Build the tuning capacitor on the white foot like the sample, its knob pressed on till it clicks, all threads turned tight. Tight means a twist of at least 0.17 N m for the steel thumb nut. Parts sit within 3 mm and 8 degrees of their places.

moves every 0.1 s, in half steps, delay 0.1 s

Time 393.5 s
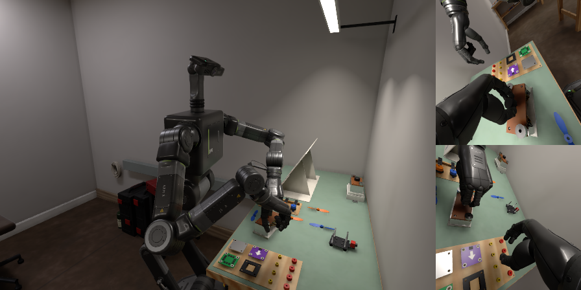C514 R544614424500600500594500533030t515524624i524570625m506569625r490540566l479539560e458607402 L551627472500600500524500597019t515473624i523440626m506437625r490457556l478458551e578572571

L499508502
L499508502
L499510502
L499512502
L499508502t500486497
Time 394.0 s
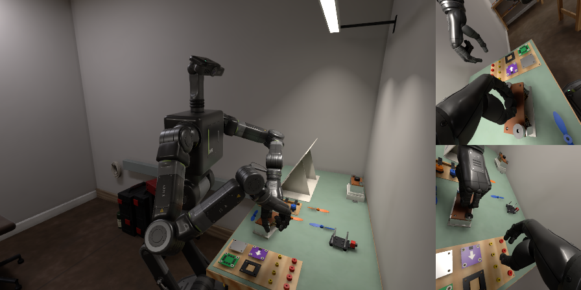C514 R544614424500600500594500533030t515524624i524570625m506569625r490540566l479539560e458607402 L551630472500600500524500597019t515473624i524440626m506437625r490457556l478458551e577573571

L499504502
L499502502
hold
hold
hold
Lt501476492i498512496m499511495r500500501l501500501
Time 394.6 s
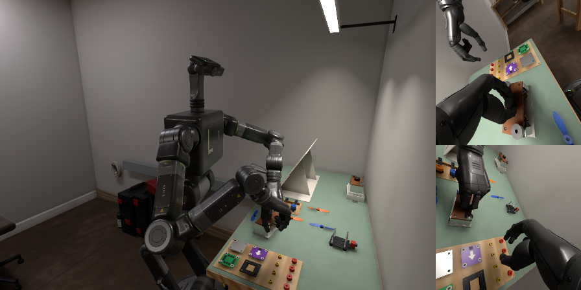C514 R544614424500600500594500533030t515524624i524570625m506569625r490540566l479539560e458607402 L551631472500600500524500597019t515473624i523440626m506437625r490457556l478458551e577574571

Lt503463483i497518492m499518491
L499504502t504461481i497520491m499519490
L499510502t504460481i496521491m499521490r500500499
L499514502l500500499
L501520502
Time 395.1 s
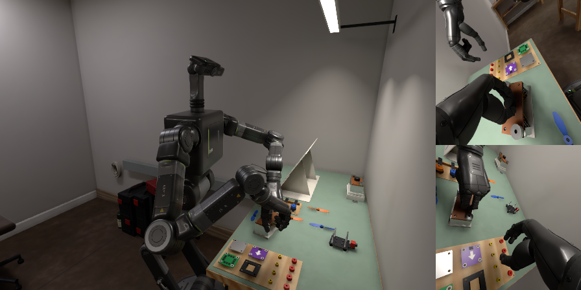C514 R544614424500600500594500533030t515524624i524570625m506569625r490540566l479539560e458607402 L550631472500600499524501597017t515472624i518440625m504439624r490457556l478458551e577574571

L503526503i501523490m501519491
L503530503t505460481r500499500
L505528504
hold
L503518505
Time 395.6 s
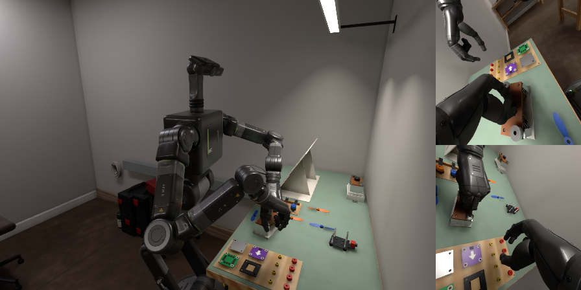C514 R544614425501600500594500533030t515524624i524570625m506569625r490540566l479539560e458607402 L551632472500600499524501597017t517473624i519441625m508440624r490457556l478458551e577575570

L503508505
L503500505
L503494505
L503488505
L503486505500500500500
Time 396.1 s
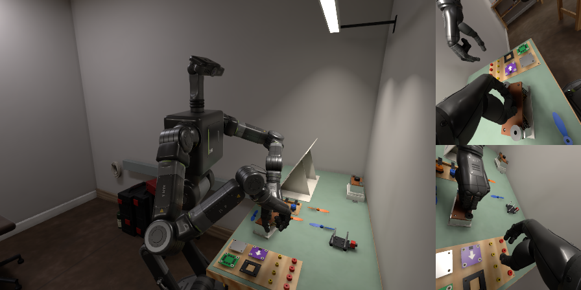C514 R544614424500600500594500533030t515524624i524570625m506569625r490540566l479539560e458607402 L551631472500600500524500597018t517473624i519441625m508439625r490457556l478458551e577574571

hold
L499488502
hold
hold
hold
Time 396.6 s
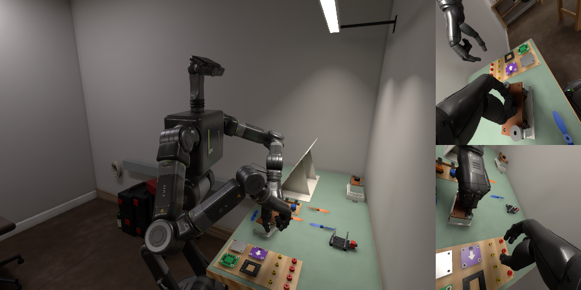C514 R544614424500600500594500533030t515524624i524570625m506569625r490540566l479539560e458607402 L551630472500600500524500597018t517473624i519441625m508440625r490457556l478458551e577574571

hold
L498496501t503464485i502518493m497516492
L498498501t502468488i502516494m497514493
L498502501t501471490i501515495m498513494
L499500502t501474491i498513495
Lt501475491m500512494
